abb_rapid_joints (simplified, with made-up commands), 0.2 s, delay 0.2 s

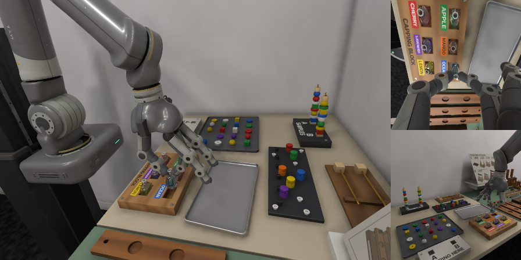R joints -2 1 -21 127 -13 56 -30, 438 -122 95, 7 -1 -100, 99 -8 7, 6, tips 0 -16 175, 30 104 172, 0 14 177, -30 99 175. Torso joints 609. Base. Camera 606 -521 391, -20 88 -43, 98 17 -11
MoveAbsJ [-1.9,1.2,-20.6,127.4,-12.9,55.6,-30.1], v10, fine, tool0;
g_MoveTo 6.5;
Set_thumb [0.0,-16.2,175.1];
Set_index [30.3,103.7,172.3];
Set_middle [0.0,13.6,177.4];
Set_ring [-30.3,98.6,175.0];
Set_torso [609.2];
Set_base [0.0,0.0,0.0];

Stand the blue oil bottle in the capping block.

MoveAbsJ [-1.1,1.2,-21.4,128.3,-12.9,55.0,-29.7], v20, fine, tool0;
g_MoveTo 0.0;
Set_thumb [0.0,-4.3,170.4];
Set_index [30.3,94.1,175.8];
Set_middle [0.0,-5.6,168.7];
Set_ring [-30.3,94.8,176.3];
Set_base [-0.1,0.0,0.0];
